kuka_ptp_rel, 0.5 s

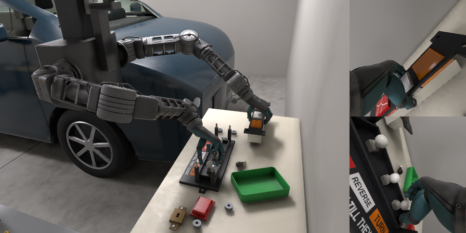R joints 91 18 -116 97 39 -87 69, 570 -102 919, 13 -60 -79, 98 18 2, 45, tips 15 15 124, 24 75 125, 6 76 125, -10 42 59. L joints 96 34 -121 74 59 -49 56, 707 279 924, 1 27 -96, -100 1 -1, 52, tips 15 -12 125, 24 -79 125, 6 -79 125, -11 -43 56. Torso joints 368. Base. Camera 770 -866 1517, -36 82 -45, 93 37 -6

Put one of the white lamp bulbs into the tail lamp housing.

R: PTP_REL {A1 -1.48, A2 19.74, A3 11.08, A4 10.02, A5 6.07, A6 16.99, A7 9.88}
R: GRIP(47.4)
R: SET_thumb({thumb_x -0.2, thumb_y 1.1, thumb_z 0.1})
R: SET_ring({ring_x 0.1, ring_y -1.9, ring_z 5.1})
L: PTP_REL {A1 -0.09, A2 0.06, A3 -0.07, A4 -0.02, A5 -0.11, A6 0.10, A7 0.04}
L: GRIP(37.6)
SET_torso({t1 1.2})
